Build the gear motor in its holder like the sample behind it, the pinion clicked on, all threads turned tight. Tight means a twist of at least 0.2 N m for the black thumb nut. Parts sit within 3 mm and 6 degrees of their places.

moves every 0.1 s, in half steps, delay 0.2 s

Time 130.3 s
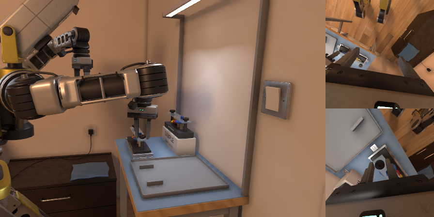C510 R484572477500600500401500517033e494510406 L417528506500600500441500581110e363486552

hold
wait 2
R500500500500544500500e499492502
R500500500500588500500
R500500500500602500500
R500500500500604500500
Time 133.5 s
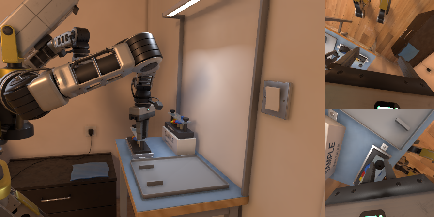C510 R484572477500600500442500419025e488493409 L417528506500600500441500581110e363486552

R500500500500524500500
hold
hold
R500500500500512500500e494490502
R500500500500522500500
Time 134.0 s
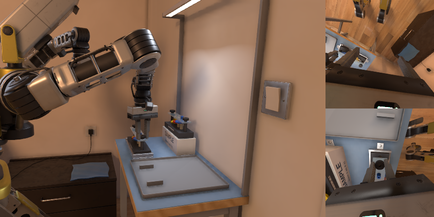C510 R484572477500600500416500446025e487490410 L417528506500600500441500581110e363486552

R500500500500516500500
hold
hold
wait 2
R500500500500500500510
R500500500500500500508
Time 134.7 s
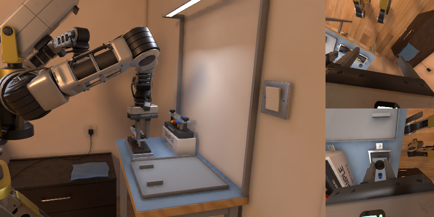C510 R484572477500600500411500455024e486489411 L417528506500600500441500581110e363486552

hold
hold
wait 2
R500486500
R500468500500500500540
R496442499500500500540
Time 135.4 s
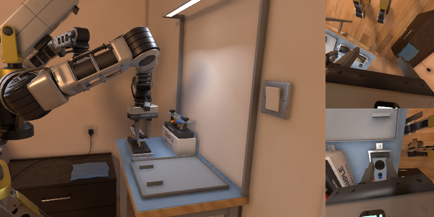C510 R484572477500600500411500455032e486489411 L417528506500600500441500581110e363486552

R486424495500500500540
R466420490500502500538
R448428485
R435442482
R433456480
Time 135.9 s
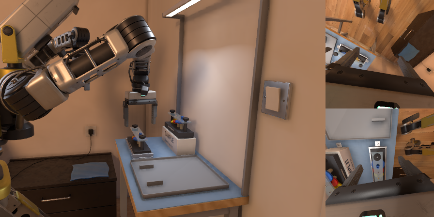C510 R480556476500600500410500455110e483482406 L417528506500600500441500581110e363486552

R446470485
R464482491
R482492494
hold
hold
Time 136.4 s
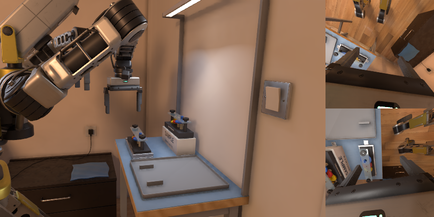C510 R465545472500600500410501456110e478475402 L417528506500600500441500581110e363486552

hold
hold
hold
hold
hold
